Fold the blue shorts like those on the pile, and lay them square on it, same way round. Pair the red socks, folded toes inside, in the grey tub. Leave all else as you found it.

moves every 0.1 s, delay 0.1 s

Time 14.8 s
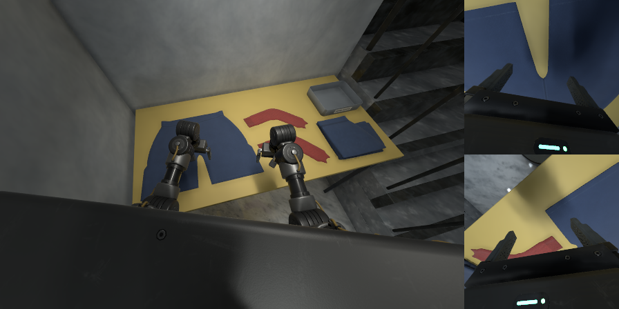C561 R544678338500600500401500512110e557638262 L456686349500600500401500512110e441639274

hold
B501500496
B504500485
B509500469
R502501501 L502500501 B514499453
R503501501 B517499440
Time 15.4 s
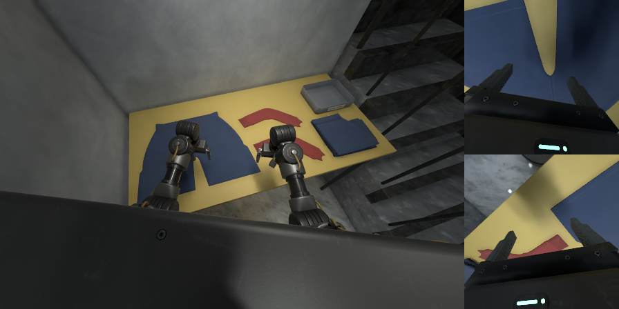C561 R545678338500600500401500512110e557638263 L457685350500600500401500512110e441639273

L503501502 B520499431
B521499427
B522498424
R500500499 L500499499 B521498425
B520499431
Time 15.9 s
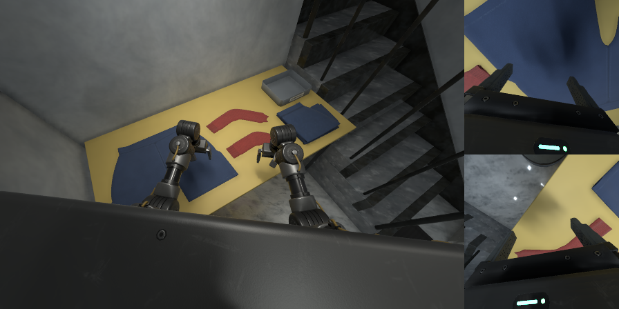C561 R545678338500600500401500512110e556638263 L457686349500600500401500512110e439639271

B518499441
B514499453
B510500466
R498499499 B505500484
L498499498 B506500495
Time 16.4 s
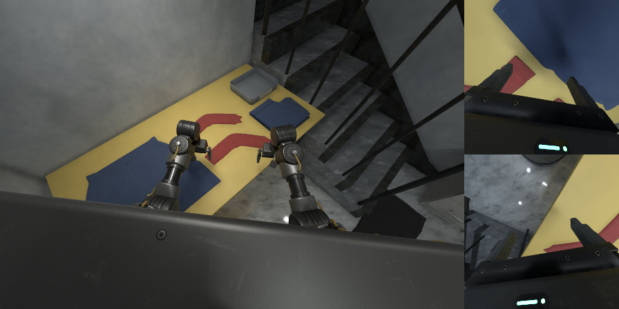C561 R545678337500600500401500512110e557638262 L457686349500600500401500512110e440639273

L497499499 B515500500
R499500501 L498500500 B530500500
B544500500
B554500501
B561500500
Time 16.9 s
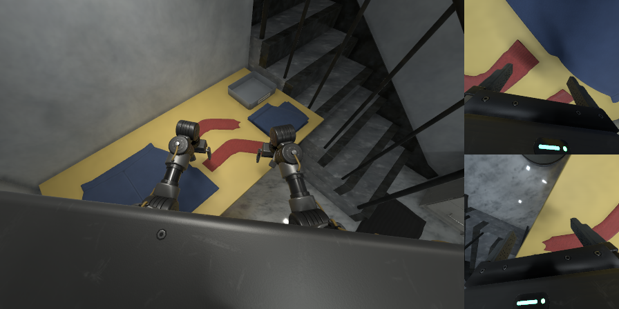C561 R545678339500600501401500512110e558638264 L457685350500600501401500512110e441639275

B564500500
B563500500
B559500500
B551500500
B539500500
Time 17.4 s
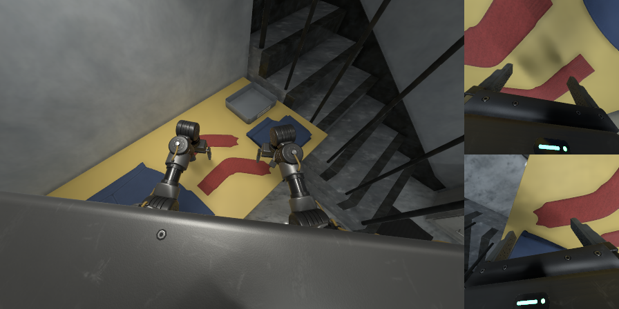C561 R544678337500600500401500512110e557638259 L456686349500600500401500512110e440639270

B525500500
hold
B502500503
B499500508
B500500516
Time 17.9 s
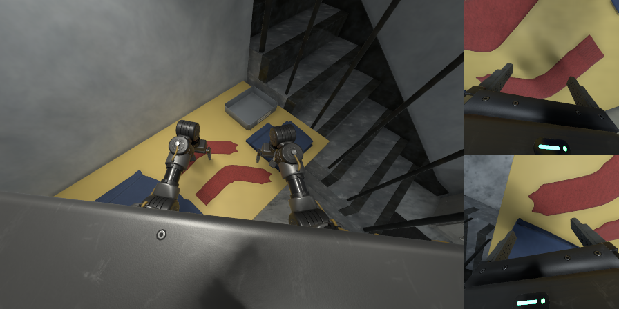C561 R544678338500600500401500512110e557638263 L456685349500600500401500512110e441639274

B500500522
B500500529
R499500501 B500500534
L499499498 B500500541
B500500546
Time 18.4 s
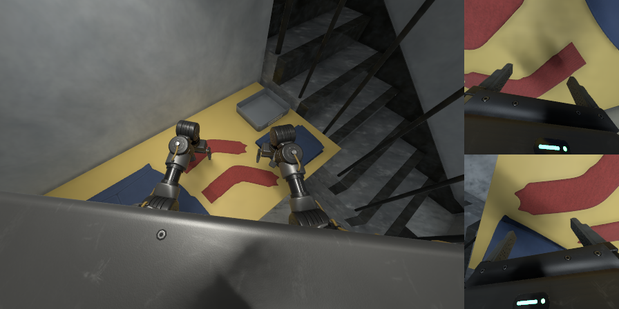C561 R544678338500600500401500512110e558638261 L456686349500600500401500512110e441639274

L499500500 B500500552
R499500501 B500500557
B500500561
L499500499 B500500566
B500500570
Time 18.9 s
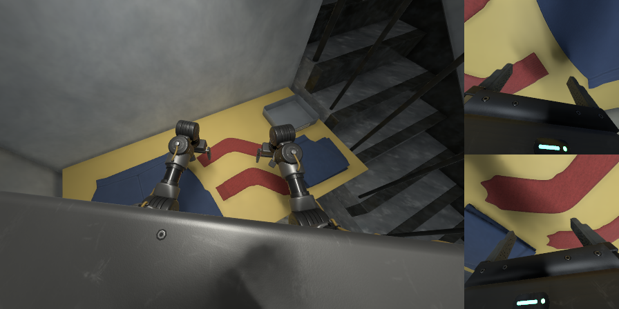C561 R544678338500600500401500512110e558637261 L456686349500600500401500512110e442639274

B500500575
B500500578
B500500581
B500500583
B500500586
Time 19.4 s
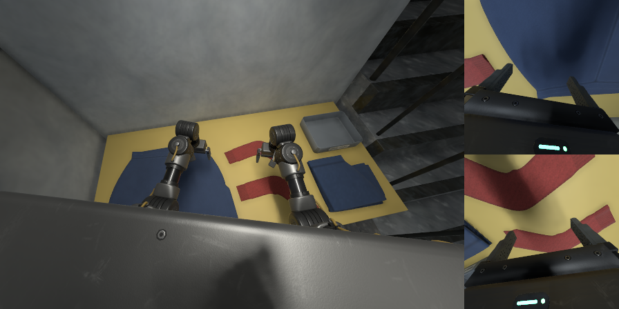C561 R544678338500600500401500512110e558637260 L456686349500600500401500512110e442639275

B500500587
B500500589
B500500590
B500500591
B500500592
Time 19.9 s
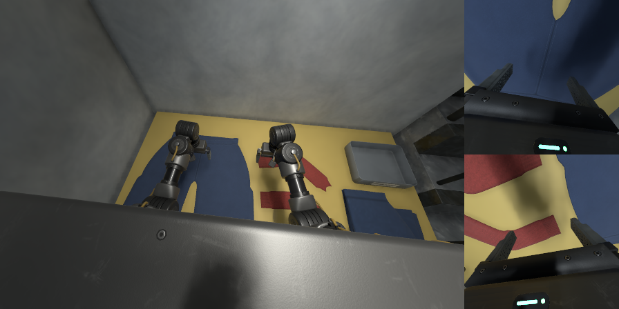C561 R544678338500600500401500512110e558637260 L456686349500600500401500512110e442639275

L499500500 B500500590
B500500589
B500500590
B500500588
B500500585
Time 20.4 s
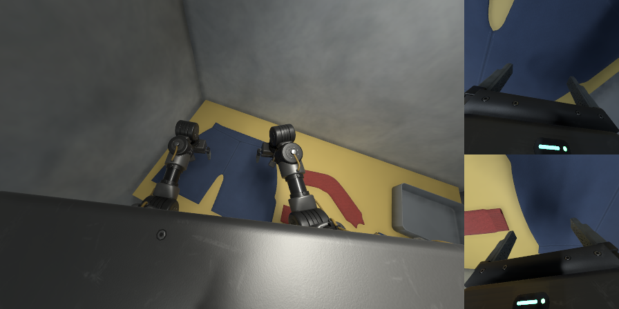C561 R544678338500600500401500512110e558637260 L456686349500600500401500512110e442639275

B500500581
B500500580
B500500575
B500500571
B500500567
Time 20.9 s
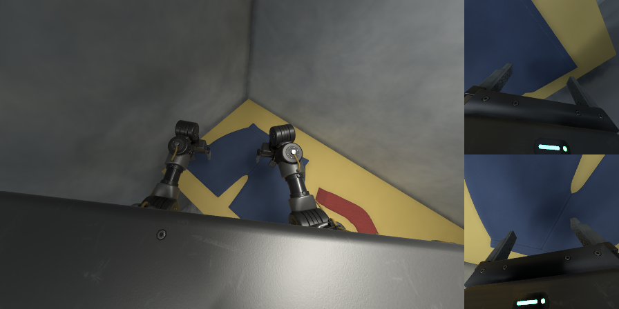C561 R544678338500600500401500512110e558637261 L456686349500600500401500512110e442639275

B500500562
L501500500 B500500558
B500500552
L501499500 B500500546
B500500541
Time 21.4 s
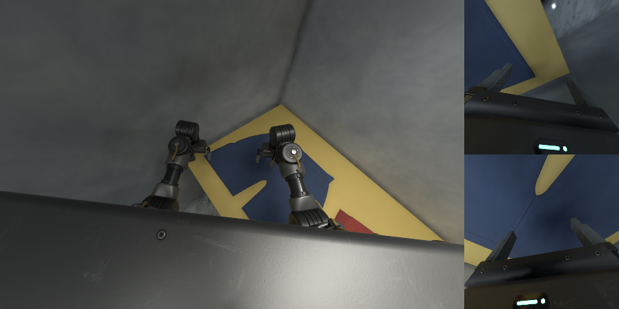C561 R544678338500600500401500512110e558637261 L456686349500600500401500512110e442639274

B500500535
R501500499 L501500500 B500500529
B500500523
B500500517
R501500500 L501500500 B500500510
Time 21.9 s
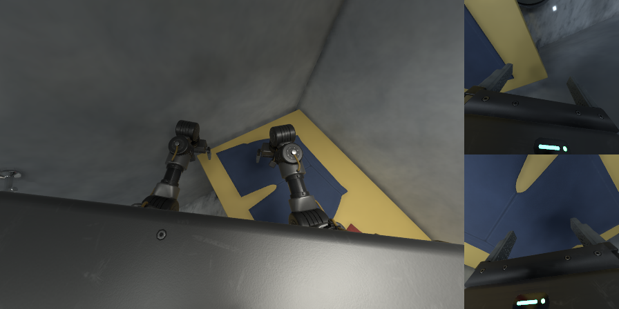C561 R544678338500600500401500512110e558638262 L456686349500600500401500512110e441639274

hold
R501500500
hold
hold
hold
R504500503500502499500 L502500500500502499500
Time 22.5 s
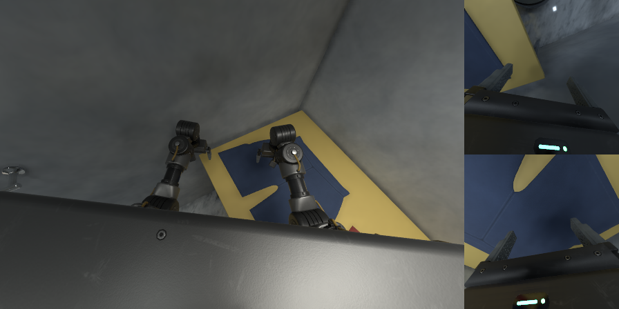C561 R544678338500600500401500512110e557638262 L456686349500600500401500512110e441639274

R509500507501504498496 L506500500501505499495
R515500512502507497500 L511500500501508499500
R519500515502509497492 L514500499502510498490
R523501518503511496500 L516500500502513497500
R527501521504512495497 L517501500502515497495
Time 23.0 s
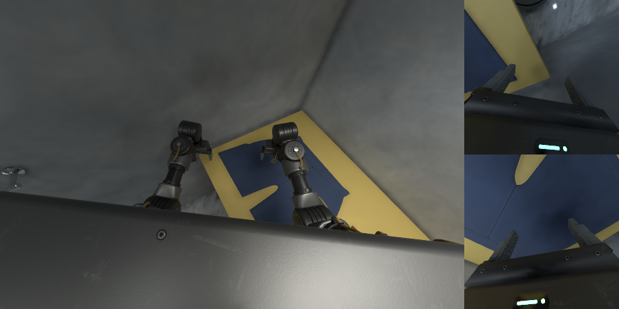C561 R550678342504600502402503520101e561637265 L460686349502600501402502521100e443639273

R528501522504513495500 L518501501502515497500
R528501523504513495496 L518500501503515497496
R527501522504513495500 L518500502503514497500
R527501522505513495496 L517500503503514497495
R527501522506513496500 L516500504503514497500
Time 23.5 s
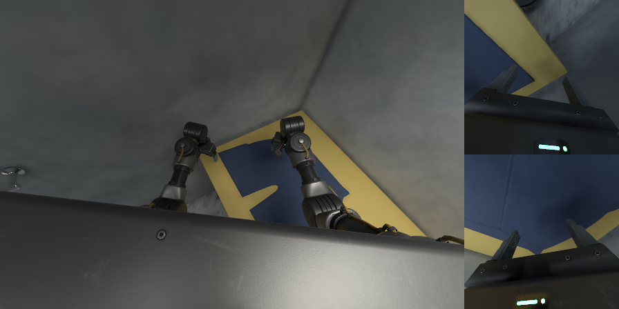C561 R563679353513599506410510542094e569633273 L469686350508600504411505546091e448639272

R527502522506513496496 L515500505503514497496
R527501522506513496500 L515499506503513498500
R525501521505513497500 L514499507503512498500
R516501513504508498500 L509500505502508499500
R507500505502503499500
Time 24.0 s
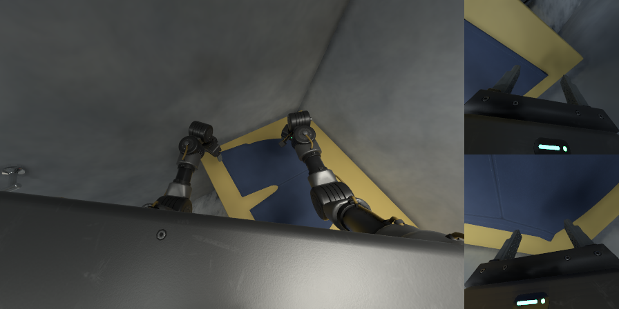C561 R577680364522597511422511562086e575628281 L477686352513599507425506565082e452637273

Le501498505
R499499499
R499500500 Le501497507
R505501505501503499496 L503499502501503499497
R515502513504508498500 L508498505502507498500
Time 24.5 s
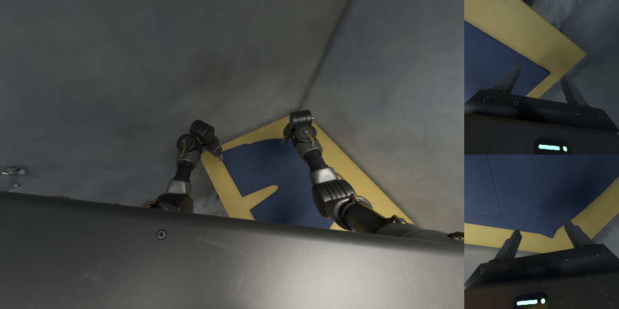C561 R579680365523597512424510564086e576627281 L478686353514599507427505568082e453637276

R524503520506512497492 L513498507503511498495
R527503522506513497500 L515498508504512498500e502495512
R526503522507513497496 L514497508504512498497
R526503522507513497500 L513497508504512498500
R524504520507512497497 L512497507503512498500
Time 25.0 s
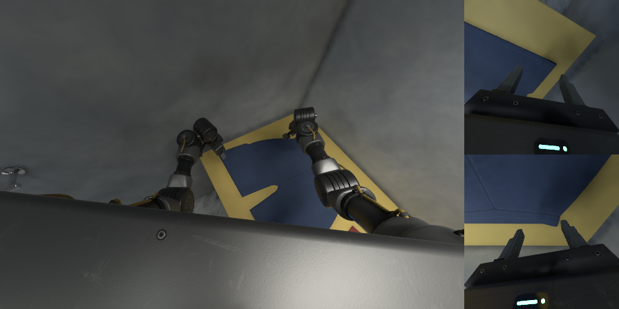C561 R589681374530594515438507578074e577622288 L483685356518598510439503580073e453635280

R521503518507511497500 L511497506503510498500
R517503514506509497500 L509497505503508498496
R513501511505507498500 L507498503502506499500
R508501506503504499500 L504498503502504500500
hold
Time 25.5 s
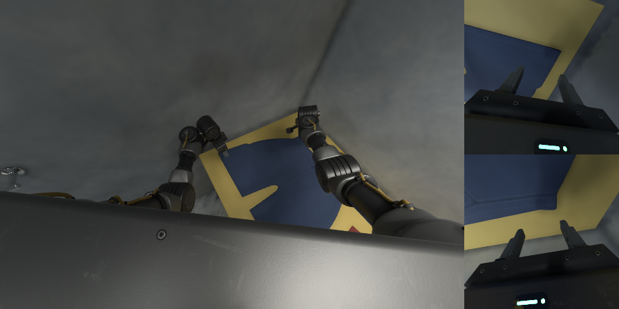C561 R599683382537591519453501588071e576614297 L488684359523597511453501589069e454633283

L500500500500500500500
R500499500
hold
R500500500
R500505500e500504500 L500505500e500505499
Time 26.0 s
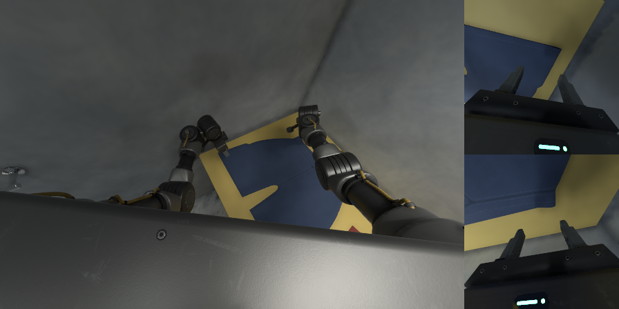C561 R600683383538591519454500589071e576614298 L489683359523597512455500589069e454633284

R500513500e500513500 L500513500e500513499
R500522500e500520501 L499522500e499521500
R500526500e499522501 L500526500e498524500
R500527500e499521502 L500527500e497523500
R500523501e499520501 L500524500e498522500
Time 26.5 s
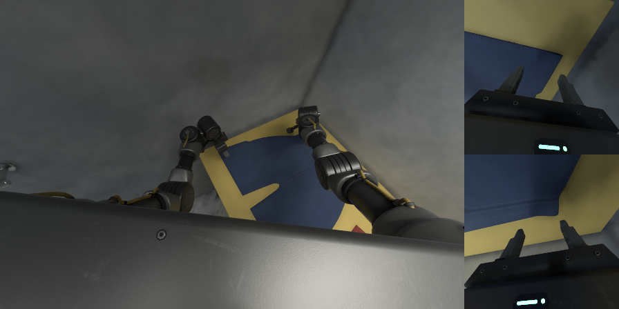C561 R600685383538591519454500589071e576612298 L489685359523597511455500589069e453632284

R500517500e501523499 L500517500e503521500
R500508500e502518498 L500508500e505514500
R500502499
hold
hold
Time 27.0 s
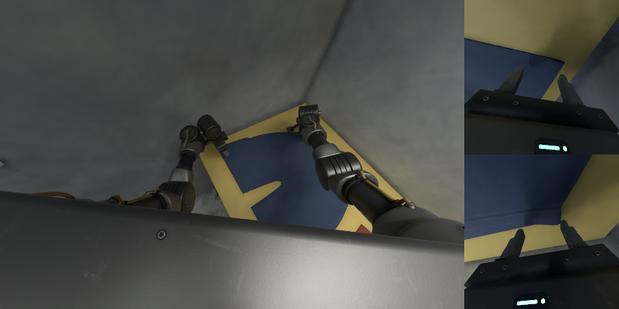C561 R600683383538591519454500589071e576614297 L489683359523597512455500589069e454633284

hold
hold
R500502500 L500502500
R500504500 L500503499
R500506500 L500506499
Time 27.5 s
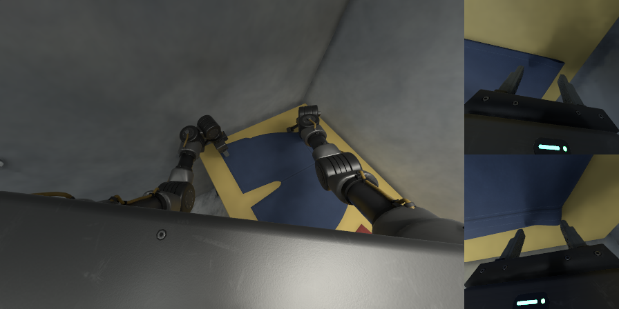C561 R600684383538591519454500589071e576614298 L489684359523597512455500589069e454633284

R499507500 L500508499
R499507500 L500509500
R499508500 L500508500
R500508500500501500500 L500508500
R500508500 L500508500
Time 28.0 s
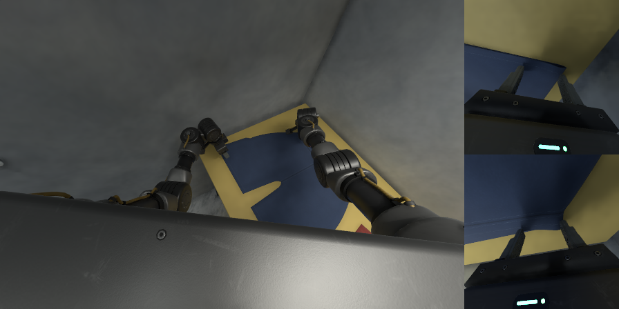C561 R600687383538591519454500589071e575612299 L489688359523597511455500589069e451633284

R500507500 L501507500500500499500
R500505500500500500497 L500505500
R500503499500500500508 L500503500
hold
hold
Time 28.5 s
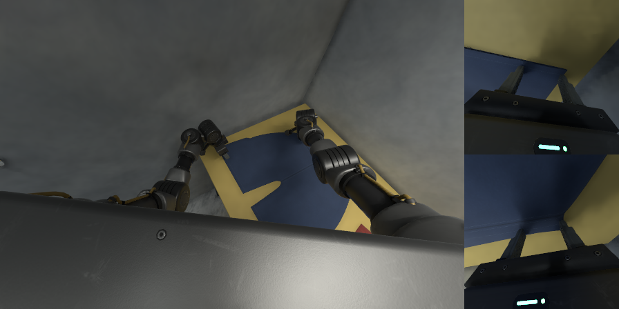C561 R600689383538590519455500589068e574610302 L489690359524596512455500589069e450633285

hold
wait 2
R501503498500500500492 L501502498500500500492
R502503496500500500490 L502502496500500500490
R503503495500500501490 L503502495500500500490
R504503494499500501500 L503502495500500500490
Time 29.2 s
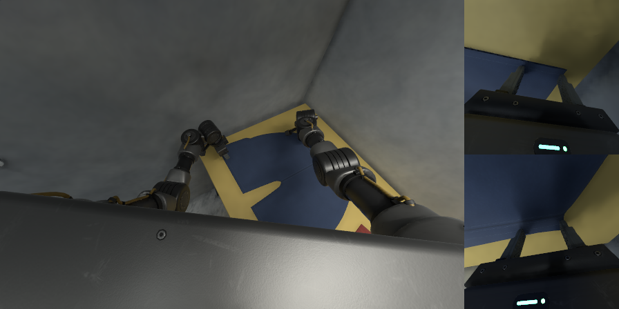C561 R600689382538590520455500589063e574611300 L490690358524596512455500589061e450634284

R503503494499500500490 L503502495500500500490
R503503494500500500490 L502502495500500500490
R503503495500500500490 L502502495500500501490
R504503494500500500490 L502502495500500501490
R503503495499500500490 L503502495500501500490
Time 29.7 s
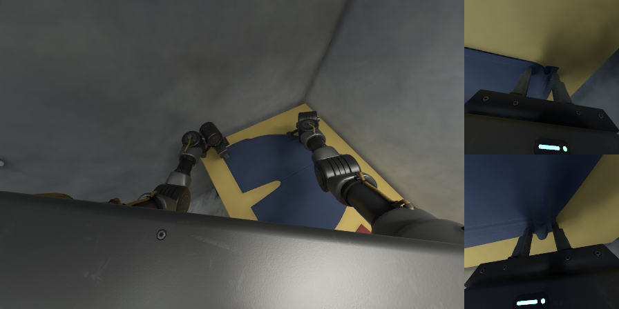C561 R602689380538591519455500589039e576615297 L491690356523596512454500589037e450635282

R504503494499500500490 L502502495499501500490
R503503495500500500490 L502502495499500500492
R504503494500500500490 L502502495500500500490
R504503495500500500492 L502502494500500500492
R504503494499500500490 L502502494500500501491
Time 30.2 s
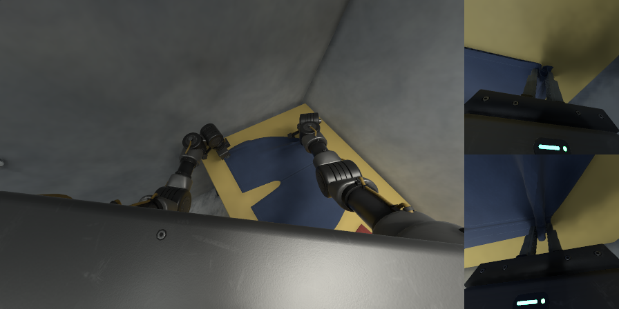C561 R603689378537591520455499589015e577618294 L492690354524596512455500589014e451635280

R504503494499500500493 L503502495499500501493
R504504494499500500494 L502502495
R504503496500500499495
R503503497500500499495 L500502498500500500500
R502503498499501500495
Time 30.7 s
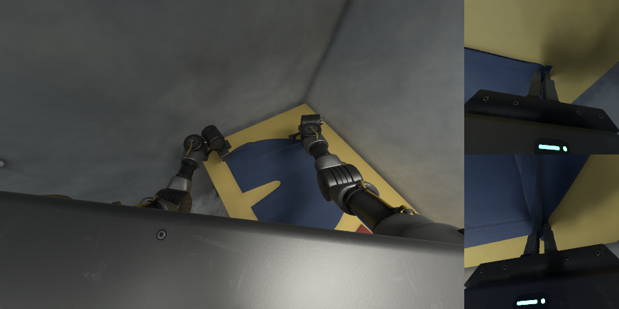C561 R603689376537591520454499589010e579620291 L493690352524596512455500589006e452636278

R502503499499501500500
hold
hold
hold
Le494499506
Le488497512
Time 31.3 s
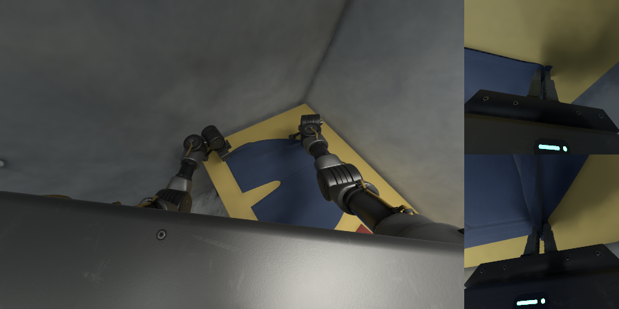C561 R603689376538591519455500589010e579619291 L493690352524596512455500589006e451636278

Le484495517
Le483494519
Le481493520
Le480492521
Le479490522
